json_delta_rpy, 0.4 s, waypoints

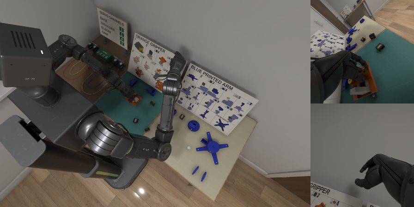R 584 -146 391, 63 56 -54, 68 -7 73, 11, tips 13 23 104, 13 56 105, 6 36 62, -9 33 56, -18 34 49. L 348 25 79, 0 0 -100, -16 99 0, 2, tips 0 -29 105, 25 -51 106, 6 -37 58, -8 -35 53, -18 -34 48. Base. Camera 80 -445 1049, 32 29 -90, 61 -79 -4

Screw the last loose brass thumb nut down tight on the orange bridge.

{"right": {"position": {"x": -0.4, "y": 0.0, "z": 0.2}, "rotation": {"roll": 0.0, "pitch": -0.1, "yaw": 0.0}, "grip": 0.13, "thumb": {"thumb_x": 0.2, "thumb_y": 0.1, "thumb_z": 0.0}, "index": {"index_x": -0.1, "index_y": -0.5, "index_z": 0.0}, "middle": {"middle_x": -0.8, "middle_y": 0.0, "middle_z": -0.5}, "ring": {"ring_x": -0.1, "ring_y": 0.7, "ring_z": -0.8}, "little": {"little_x": 0.1, "little_y": 0.0, "little_z": 0.0}}, "left": {"position": {"x": -0.2, "y": 0.0, "z": 0.0}, "grip": 0.09, "thumb": {"thumb_x": 13.5, "thumb_y": 1.7, "thumb_z": -0.8}, "index": {"index_x": -11.4, "index_y": -1.3, "index_z": -0.9}, "middle": {"middle_x": 0.0, "middle_y": 0.0, "middle_z": 0.1}, "ring": {"ring_x": 0.0, "ring_y": 0.0, "ring_z": -0.4}, "little": {"little_x": 0.4, "little_y": 0.0, "little_z": -0.9}}}
